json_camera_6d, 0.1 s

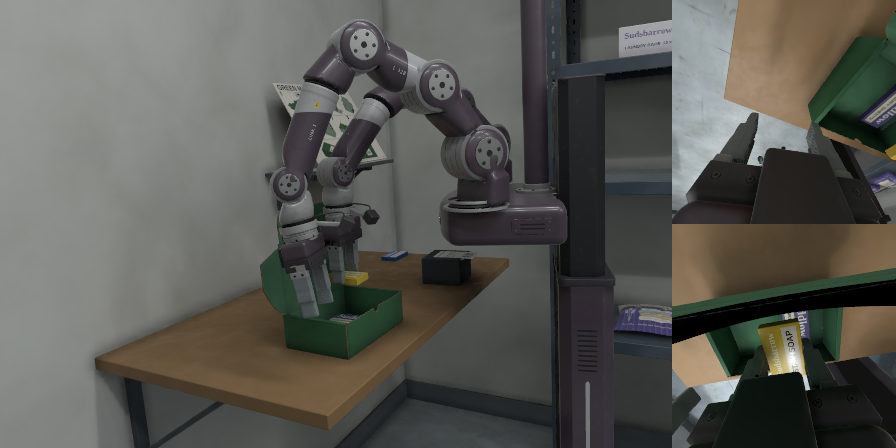R 21 109 1197, 10 98 18, 52 -21 83, 49. L -33 146 997, 23 97 10, 31 -18 94, 70. Base. Camera 433, -8 -98 -16
{"right": {"position": [0.021, 0.109, 1.197], "rotation": [-0.846, -0.016, 0.532, 0.523, -0.208, 0.826], "gripper": 0.049}, "left": {"position": [-0.033, 0.146, 0.997], "rotation": [-0.922, 0.187, 0.339, 0.308, -0.175, 0.935], "gripper": 0.070}, "base": [0.000, 0.000, 0.000]}

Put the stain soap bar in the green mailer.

{"right": {"position": [0.000, 0.134, 1.169], "rotation": [-0.833, -0.024, 0.553, 0.547, -0.190, 0.815], "gripper": 0.039}, "left": {"position": [-0.033, 0.146, 0.998], "rotation": [-0.922, 0.188, 0.339, 0.308, -0.175, 0.935], "gripper": 0.070}, "base": [0.000, 0.000, 0.000]}
